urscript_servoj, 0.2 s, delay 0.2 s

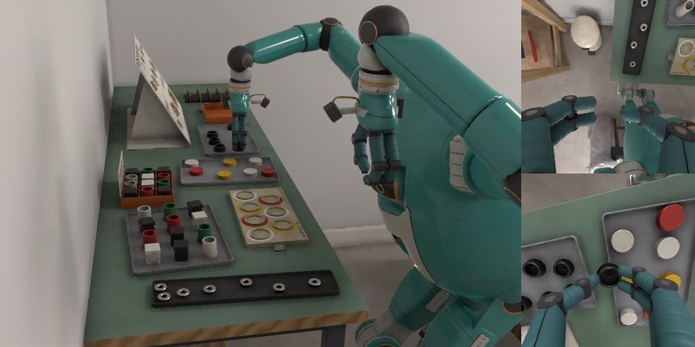R joints 80 111 -58 114 105 -80 -55, 412 -440 64, 2 -1 -100, 15 99 0, 24, tips 0 -20 145, 12 22 146, -12 20 146. L joints 114 100 -42 123 -50 115 -27, 320 301 267, 0 0 -100, 0 -100 0, 29, tips 0 24 129, 12 -22 131, -12 -22 131. Torso joints 399. Base. Camera 665 1119 651, -18 -90 -40, -98 19 2
servoj([1.3987, 1.9334, -1.0134, 1.9821, 1.8240, -1.3968, -0.9602]) # right
rq_move(206) # right
set_thumb([0.000, -0.020, 0.145]) # right
set_index([0.012, 0.022, 0.146]) # right
set_middle([-0.012, 0.020, 0.146]) # right
servoj([1.9843, 1.7383, -0.7278, 2.1392, -0.8702, 2.0117, -0.4646]) # left
rq_move(197) # left
set_thumb([0.000, 0.024, 0.129]) # left
set_index([0.012, -0.022, 0.131]) # left
set_middle([-0.012, -0.022, 0.131]) # left
set_torso([0.399])
set_base([0.000, 0.000, 0.0000])

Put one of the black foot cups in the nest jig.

servoj([1.6392, 1.7345, -1.1270, 2.1226, 1.7695, -1.4734, -0.6148]) # right
rq_move(236) # right
set_thumb([0.000, -0.007, 0.140]) # right
set_index([0.012, 0.011, 0.143]) # right
set_middle([-0.012, 0.010, 0.143]) # right
servoj([1.9826, 1.7394, -0.7283, 2.1398, -0.8708, 2.0097, -0.4661]) # left
rq_move(198) # left
set_thumb([0.000, 0.023, 0.129]) # left
set_index([0.012, -0.023, 0.130]) # left
set_middle([-0.012, -0.023, 0.130]) # left
